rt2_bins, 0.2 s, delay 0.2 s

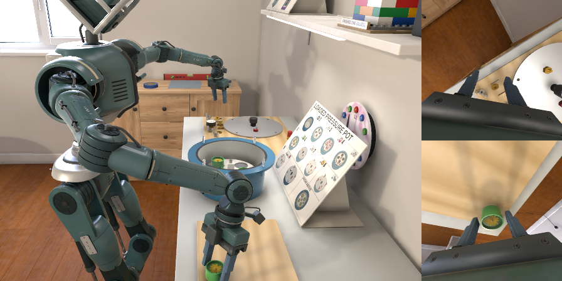R 478 -447 34, -19 -19 -96, 71 -71 1, 58. L 377 726 105, 11 18 -98, 82 -57 -1, 56. Base. Camera 534 -1089 635, -10 91 -39, 99 12 1

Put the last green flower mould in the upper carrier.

0 128 128 128 128 128 128 157 128 128 128 128 128 128 126 128 128 128
